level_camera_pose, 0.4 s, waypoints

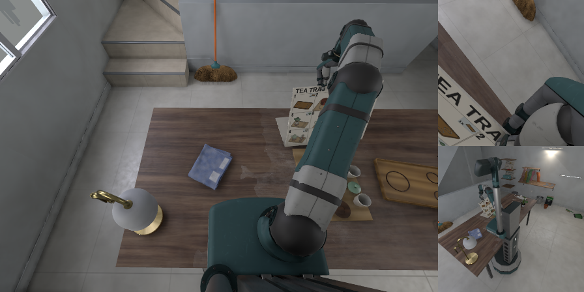R 459 590 644, 14 87 -48, -7 49 87, 0, tips 14 41 125, 20 52 126, 3 54 125. Base. Head 0 60. Camera 848, 0 87 50, 100 0 0
R615647411514587452493549587000t500500500i500500500m500500500 B500500500 E500500

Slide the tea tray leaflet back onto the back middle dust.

R577648413509587452493549587000t504527487i499480491m501493496
